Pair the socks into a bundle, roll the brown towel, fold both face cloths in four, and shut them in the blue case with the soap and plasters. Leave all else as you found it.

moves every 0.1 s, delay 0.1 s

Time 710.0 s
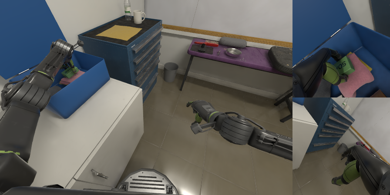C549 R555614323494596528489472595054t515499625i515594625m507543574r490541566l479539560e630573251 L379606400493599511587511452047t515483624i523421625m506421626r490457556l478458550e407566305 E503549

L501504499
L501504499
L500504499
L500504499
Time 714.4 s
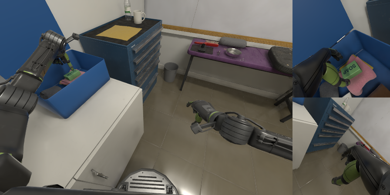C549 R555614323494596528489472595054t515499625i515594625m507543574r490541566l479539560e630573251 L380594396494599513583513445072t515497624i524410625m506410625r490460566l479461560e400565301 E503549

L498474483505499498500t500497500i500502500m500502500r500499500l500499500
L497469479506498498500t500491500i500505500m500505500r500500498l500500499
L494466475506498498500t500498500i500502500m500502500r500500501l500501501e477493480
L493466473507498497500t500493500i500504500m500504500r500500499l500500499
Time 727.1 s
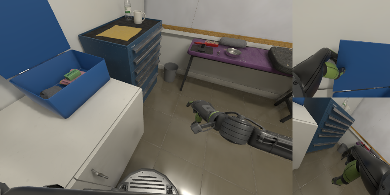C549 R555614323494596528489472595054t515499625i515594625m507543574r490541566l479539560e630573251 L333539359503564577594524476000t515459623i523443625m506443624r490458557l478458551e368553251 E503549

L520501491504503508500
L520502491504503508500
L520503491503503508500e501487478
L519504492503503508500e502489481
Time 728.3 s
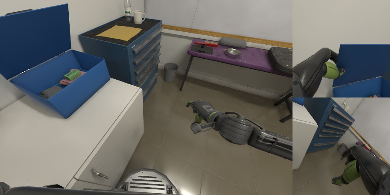C549 R555614323494596528489472595054t515499625i515594625m507543574r490541566l479539560e630573251 L355548349492553584576558471001t514459623i523444625m506444624r490458556l478458551e369539226 E503549

L515508494502502508500
L513507495501502507500t504492497m500503499
L510506496501502505500
L508504498501501503500
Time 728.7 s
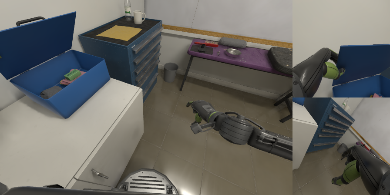C549 R555614323494596528489472595054t515499625i515594625m507543574r490541566l479539560e630573251 L361552346488549586568568471001t514459623i523444624m506444624r490458556l478458551e369540223 E503549

L505501499500501502500t504491497
hold
hold
hold
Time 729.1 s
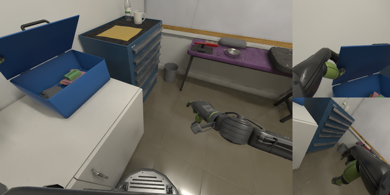C549 R555614323494596528489472595054t515499625i515594625m507543574r490541566l479539560e630573251 L362554345488548587565570470000t514459623i523444624m506444624r490458556l478458551e369540223 E503549

hold
Lt504491497
L503500499501500501500
L505501499501500502500
L506502498501500502500
L506502498500501503500
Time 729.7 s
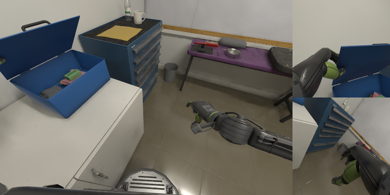C549 R555614323494596528489472595054t515499625i515594625m507543574r490541566l479539560e630573251 L363554345487548587564571471000t514459623i523444624m506444624r490458556l478458551e369541223 E503549

L506502498500501503500t504491497
L505502499501501502500
L505503499501501502500
L506503498500500503500
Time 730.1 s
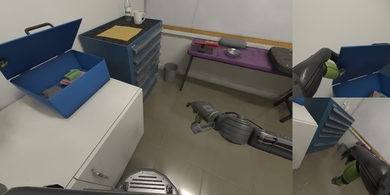C549 R555614323494596528489472595054t515499625i515594625m507543574r490541566l479539560e630573251 L364556344486546588561574471000t515459623i523444624m506444624r490458556l478458551e369541222 E503549

L506503498500500503500
L505502499501501503500
L505502499501501502500t504491497
L505503499500501502500
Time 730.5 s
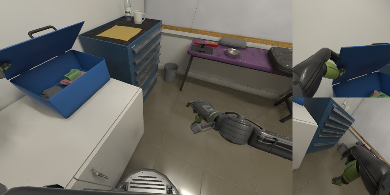C549 R555614323494596528489472595054t515499625i515594625m507543574r490541566l479539560e630573251 L366558344485545588558576471000t515460623i523444624m506444624r490458556l478458551e369541222 E503549

L505503499500500503500
L505503498501500503500
L505503499501501502500
L505503499500501502500
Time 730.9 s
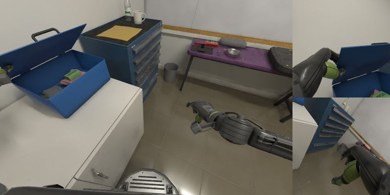C549 R555614323494596528489472595054t515499625i515594625m507543574r490541566l479539560e630573251 L367560343484544588555579471000t515460623i523444624m506444624r490458556l478458551e369541223 E503549

L505503499500500503500
L505503499501500503500
L505503499501501503500
L505503499t504490497i500501500
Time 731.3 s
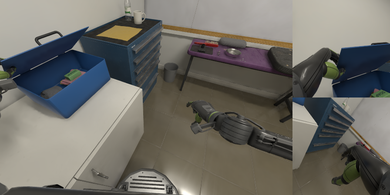C549 R555614323494596528489472595054t515499625i515594625m507543574r490541566l479539560e630573251 L369562343483543589551581471000t515460623i523444624m506444624r490458556l478458551e369542223 E503549

L505504498500500502500
L504504499500500503500
L504503499500501503500
L504503499500501503500
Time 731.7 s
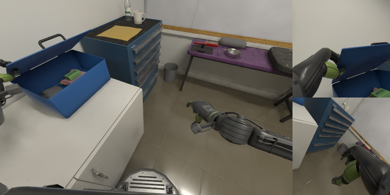C549 R555614323494596528489472595054t515499625i515594625m507543574r490541566l479539560e630574251 L370564342482542589548583471000t515459624i523444625m506444624r490458556l478458551e369542224 E503549

L504504499501500503500
L504504499501500502500
L504504499500501502500
L504504499500501503500
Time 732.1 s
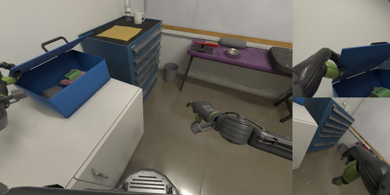C549 R555614323494596528489472595054t515499625i515594625m507543574r490541566l479539560e630574251 L371566341481540590545585472000t515459624i523444625m506444624r490458556l478458551e369542225 E503549

L504503499500500503500
L504503500500500502500
L504504500501500502500
L504504499501500503500
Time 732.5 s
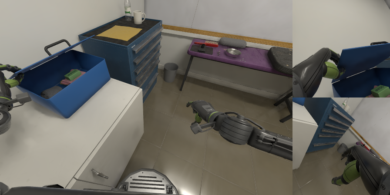C549 R555614323494596528489472595054t515499625i515594625m507543574r490541566l479539560e630574251 L372569341480539590541586471001t515459624i523444625m506444624r490458556l478458551e369543225 E503549

L504504499500500503500
L504503499500501503500
L504504499500501503500
L504504500
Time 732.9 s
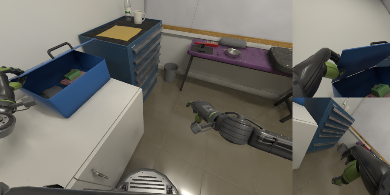C549 R555614323494596528489472595054t515499625i515594625m507543574r490541566l479539560e630574251 L373571340479538590538588472001t515459624i523444625m506444624r490458556l478458551e368543226 E503549

L504503500501500502500
L504503499501500503500
L503504499500500503500
L503504500500500503500
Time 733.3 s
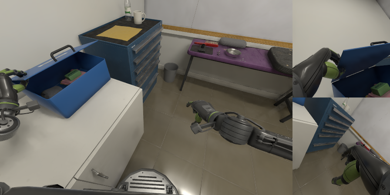C549 R555614323494596528489472595054t515499625i515594625m507543574r490541566l479539560e630574251 L374573340478536591534590473001t515459624i523444625m506444624r490458556l478458551e368544228 E503549

L503504500500500503500
L503504499500500502500
L503504500501501502500
L503504500501501503500
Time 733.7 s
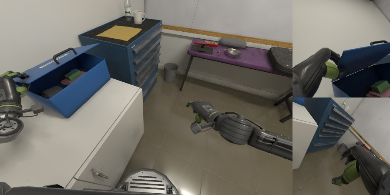C549 R555614323494596528489472595054t515499625i515594625m507543574r490541566l479539560e630574251 L374576340476535591531591473001t516459624i523444625m506444624r490458556l478458551e368545229 E503549

L503504499500500503500
L503502500
L502500500
hold
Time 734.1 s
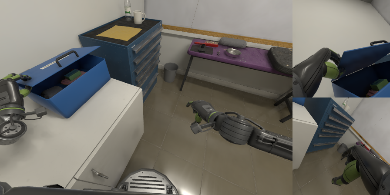C549 R555614323494596528489472595054t515499625i515594625m507543574r490541566l479539560e630574251 L375578339476534591528592473001t515460624i523444625m506444624r490458556l478458551e368545231 E503549

hold
L501498500499501502500t502493498m500501500
L500499500499503505500t500498500i500501500
L500499500498504507500t500501500i500498500m500499500
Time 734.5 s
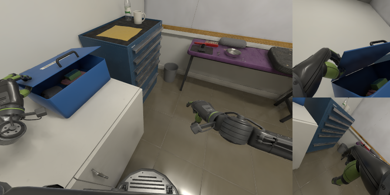C549 R555614323494596528489472595054t515499625i515594625m507543574r490541566l479539560e630574251 L375578339476534591525593472001t515460624i523444625m506444624r490458556l478458551e368545231 E503549

L499499499496504508500i500499500
L498499499495505507500t500500499i500498500m500497500
L498499499494505506500t500497499i500501500m500501500
L499498499493505505500t499499499i500498500m500498500
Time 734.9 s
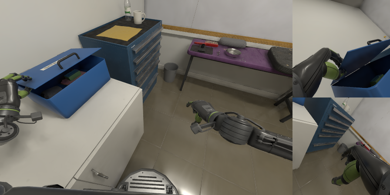C549 R555614323494596528489472595054t515499625i515594625m507543574r490541566l479539560e630574251 L374578339479537590513593465008t516465625i523442625m506442624r490458556l478458551e368543228 E503549

L499498499492505503500t499502498i500496500m500496500r500500501l500500501
L499498498491505501500t498503498i500495500r500500503l501502503
L499498498490505499500t498504499i500494501m500494501r500501503l501503503
L500497498490504498500t498503499r500502507l500501502
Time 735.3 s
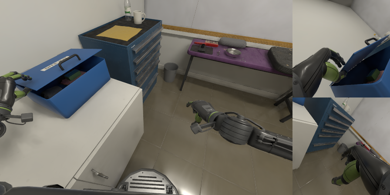C549 R555614323494596528489472595054t515499625i515594625m507543574r490541566l479539560e630574251 L374579339484548586507588453017t516471624i523438625m506439624r490458558l479460553e369539224 E503549

L500497497490504497500t498503500i500495501m500494501l500500502
L500498498490504497500t498502500i500497500l500499504
L500498498490505499500t499503499i500495499m500495500r500500502
L500498497490505499500t499502499r500500502
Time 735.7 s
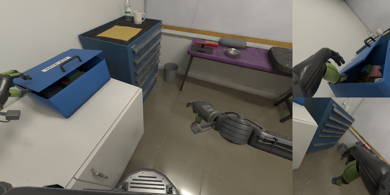C549 R555614323494596528489472595054t515499625i515594625m507543574r490541566l479539560e630574251 L374579338491560579507580440030t514478624i523433626m506432625r490460564l478460557e371536220 E503549

L499498497490505499500t499503499i500494500m500494500l500500501
L500499497490505500500t500501500e502502491
L500499497491504500500t500503500i500494500m500494500l500501501
L500500497492503500500t501501500e501506493
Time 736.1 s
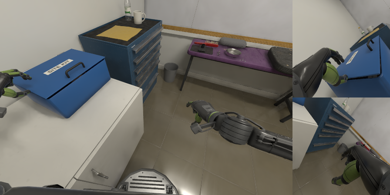C549 R555614323494596528489472595054t515499625i515594625m507543574r490541566l479539560e630574251 L374579336497571570503570429041t514483624i523427625m506426625r490460566l478460558e372534216 E503549

L500502497493503500500t501504501i500494500m500495500
L501503497494503500500l501500501
L501502497495502500500t501504500i500495500m500495500
L501502498496501500500
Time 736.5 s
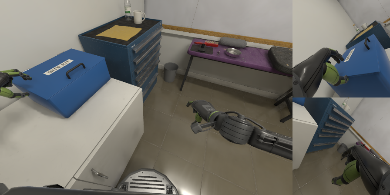C549 R555614323494596528489472595054t515499625i515594625m507543574r490541566l479539560e630573252 L374580334500578563500563422051t515487625i524420625m506421625r490460566l479461560e372536214 E503549

L501503498496501500500t500503500i500497500m500497500
L501503499
L501501499498500500500
hold
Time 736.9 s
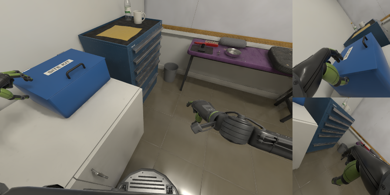C549 R555614323494596528489472595054t515499625i515594625m507543574r490541566l479539560e630573251 L374582333501581559499559419058t515490624i524417625m506417625r490460566l479461560e372536214 E503549

hold
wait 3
L500500501
hold
hold
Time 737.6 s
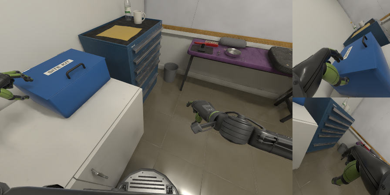C549 R555614323494596528489472595054t515499625i515594625m507543574r490541566l479539560e630573251 L374582333501581558499558419058t515490624i524417625m506417625r490460566l479461560e373535214 E503549

hold
L501498498t500501500i500498500m500498500
L501496494t500504500i500496500m500495500
L500494490498499501500i500496500
L499492487t500505500i500495500m500495500
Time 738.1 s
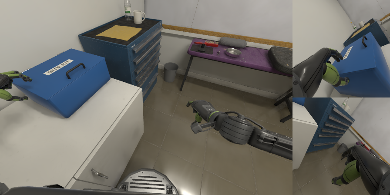C549 R555614323494596528489472595054t515499625i515594625m507543574r490541566l479539560e630573251 L374581331501581558499558419063t515492624i524414625m506414625r490460566l479461560e373535213 E503549

L500491484497499500500t500504500i500496500m500496500
L500491482496499499500t500505500i500495500m500495500
L500492480496498500500t500504500i500496500m500496500e512484484
L500492479496498500500t500505500i500495500m500495500e514482484
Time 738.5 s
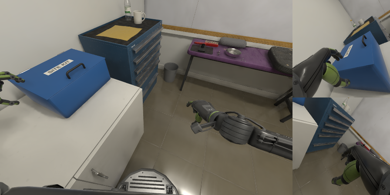C549 R555614323494596528489472595054t515499625i515594625m507543574r490541566l479539560e630573252 L373578324500584554501554416074t515498624i524408625m506408625r490460566l479461560e376531207 E503549

L499492478495497500500t500505500i500496500m500496500e515483483
L500492477495497500500t500506500i500495500m500495500e517484482
L499492475495496500500i500495500m500495500
L499493473494496499500t500505500i500495500m500494500
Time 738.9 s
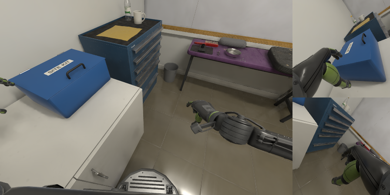C549 R555614323494596528489472595054t515499625i515594625m507543574r490541566l479539560e630573252 L373575314497588548505548413087t515505624i524402625m506403625r490460566l479461560e383524200 E503549

L499493475494496499500
L499494478495496499500t501503500i500497500m500497500
L500496484496496500500
L500498489497497500500t500501500
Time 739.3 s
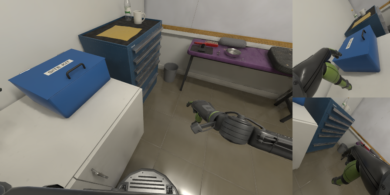C549 R555614323494596528489472595054t515499625i515594625m507543574r490541566l479539560e630573252 L372572303496591541511542410096t515509624i524397625m506397625r490460566l479461560e392517192 E503549

L500499495498499500500
L500499499
hold
hold
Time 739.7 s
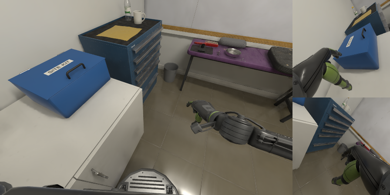C549 R555614323494596528489472595054t515499625i515594625m507543574r490541566l479539560e630573252 L372572300495592539512540409096t515509624i524396625m506397625r490460566l479461560e395515191 E503549

hold
hold
hold
L500500501
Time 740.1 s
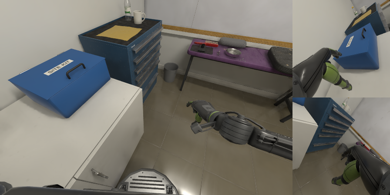C549 R555614323494596528489472595054t515499625i515594625m507543574r490541566l479539560e630573252 L372572300495592539512540409096t515510624i524396625m506397625r490460566l479461560e395515191 E503549

hold
hold
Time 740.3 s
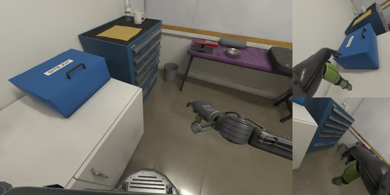C549 R555614323494596528489472595054t515499625i515594625m507543574r490541566l479539560e630573252 L372572300495592539512540409096t515510624i524396625m506397625r490460566l479461560e395515191 E503549

hold
hold
hold
hold
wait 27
done
